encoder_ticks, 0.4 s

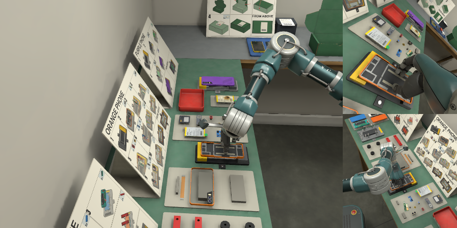R joints 112 18 -116 104 91 -101 155, 497 -69 37, 1 0 -100, 24 -97 1, 26, tips 15 28 124, 24 69 125, 6 69 125, -10 40 66, -21 39 59. Torso joints 558. Base. Camera 378 825 833, 27 -76 -59, -94 -33 -2
3321,2256,723,3226,3078,896,3811,26,15,28,124,24,69,125,6,69,125,-10,40,66,-21,39,59,558,0,0,2048

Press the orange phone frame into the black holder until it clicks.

3301,2249,715,3219,3065,906,3818,37,15,18,124,23,71,125,6,70,125,-10,40,66,-21,39,59,558,0,0,2048
